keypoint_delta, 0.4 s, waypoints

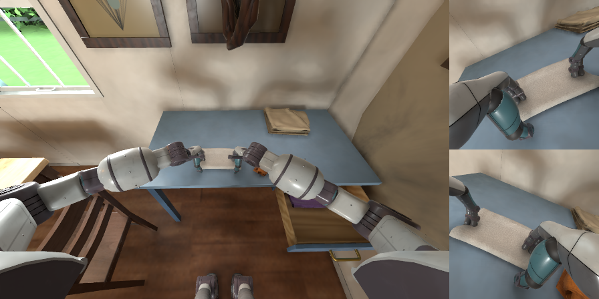R 61 709 482, -21 97 -7, 1 7 100, 62, tips 21 17 154, 30 99 154, 6 100 155. L -133 708 484, 20 98 -7, 0 -7 -100, 62, tips 21 -17 153, 30 -99 155, 6 -99 154. Base. Head 0 50. Camera 1544, 0 77 64, 100 0 0

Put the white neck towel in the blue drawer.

R503501385501499503500499494t500500500i500499500m500499500 L504503383499499499500500499t500499500i500501500m499501500 B500500500 E500500
